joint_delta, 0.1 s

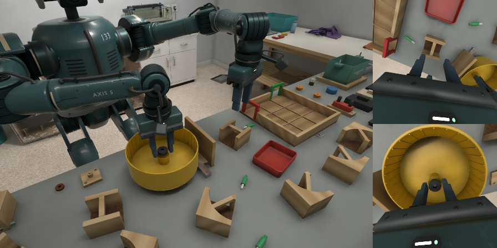R joints 94 9 -90 73 93 -92 81, 510 -1 75, 0 -1 -100, -29 -96 1, 36. L joints 108 32 -101 63 -76 96 -143, 579 245 159, 0 0 -100, 12 -99 0, 46. Torso joints 257. Base. Camera 880 -225 477, -61 52 -59, 66 75 -2

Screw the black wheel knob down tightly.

R498502500504497504214500 L499500500501500499500500 T501 B500500500
